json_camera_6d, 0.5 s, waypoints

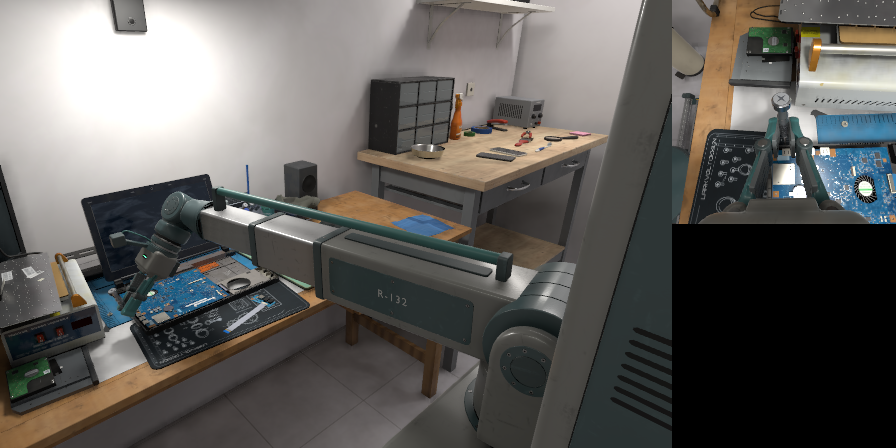R -433 173 893, -47 87 -12, -69 -28 67, 11. Base. Camera 576, 1 -92 -38
{"arm": {"position": [-0.433, 0.173, 0.893], "rotation": [-0.551, -0.401, -0.732, -0.686, -0.282, 0.670], "gripper": 0.011}, "base": [0.000, 0.000, 0.000]}

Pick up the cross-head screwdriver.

{"arm": {"position": [-0.421, 0.165, 0.902], "rotation": [-0.720, 0.085, -0.689, -0.680, -0.279, 0.678], "gripper": 0.009}, "base": [0.000, 0.000, 0.000]}
